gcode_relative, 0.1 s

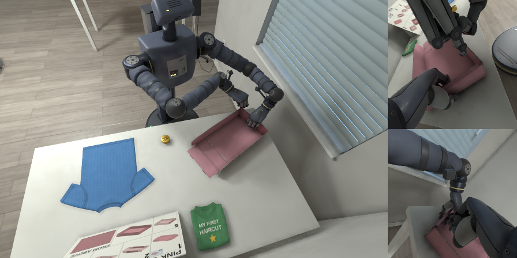R 478 229 885, 34 17 -92, 82 42 38, 0, tips 21 44 81, 18 46 124, 6 43 74, -10 40 66, -22 39 60. L 560 261 798, -1 12 -99, -11 99 12, 5, tips 16 -41 123, 21 -60 124, 4 -61 124, -13 -61 121, -27 -61 109. Base. Camera 856 -403 1677, -42 32 -85, 54 84 5

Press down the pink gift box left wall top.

T1 G91 G1 X0.8 Y4.0 Z-3.0 A0.0 B-0.2 C0.0 S0.0
T2 G91 G1 X0.0 Y0.0 Z0.0 A0.0 B0.0 C0.0 S0.0
